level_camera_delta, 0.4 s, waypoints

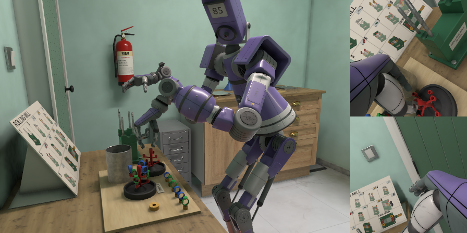R -213 145 1325, -23 49 -84, -97 -16 18, 96, tips 15 -12 123, 21 106 124, 4 106 125, -13 107 122. L -110 307 912, 8 98 -16, 100 -9 -1, 12, tips 15 -28 124, 15 -66 126, 7 -43 70, -10 -40 63. Base. Camera 1224, -1 22 98, 100 3 0

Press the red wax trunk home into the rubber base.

R500500500t500500500r500500500 L487501497521499495501t500500500i500501500m499500504r500500503 B500500500
